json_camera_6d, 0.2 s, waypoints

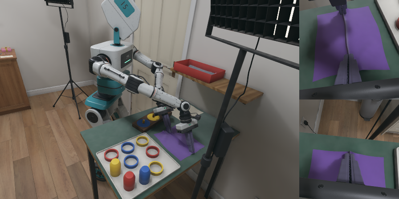R 243 289 986, 21 97 9, -82 22 -53, 2. L 132 205 1120, 29 96 -6, -82 22 -53, 2. Base. Camera 723, 8 -87 -48
{"right": {"position": [0.243, 0.289, 0.986], "rotation": [0.532, -0.034, -0.846, -0.821, 0.222, -0.525], "gripper": 0.002}, "left": {"position": [0.132, 0.205, 1.120], "rotation": [0.491, -0.199, -0.848, -0.822, 0.216, -0.527], "gripper": 0.002}, "base": [0.000, 0.000, 0.000]}

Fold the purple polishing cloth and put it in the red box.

{"right": {"position": [0.242, 0.291, 0.987], "rotation": [0.533, -0.029, -0.845, -0.821, 0.220, -0.526], "gripper": 0.000}, "left": {"position": [0.133, 0.206, 1.120], "rotation": [0.493, -0.196, -0.848, -0.821, 0.217, -0.528], "gripper": 0.002}, "base": [0.000, 0.000, 0.000]}
